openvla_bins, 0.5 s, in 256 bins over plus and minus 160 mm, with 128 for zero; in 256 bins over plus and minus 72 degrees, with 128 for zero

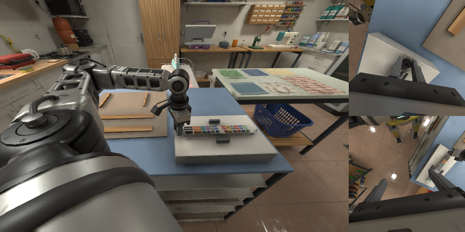R 206 -40 23, 0 78 63, -67 -47 58, 110. L 14 58 480, 0 77 63, -33 -60 73, 25. Base. Head 48 39. Camera 426, 0 -78 -63

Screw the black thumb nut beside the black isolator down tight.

128 128 128 128 128 128 255 128 126 129 128 182 172 92 128 128 128 128 128
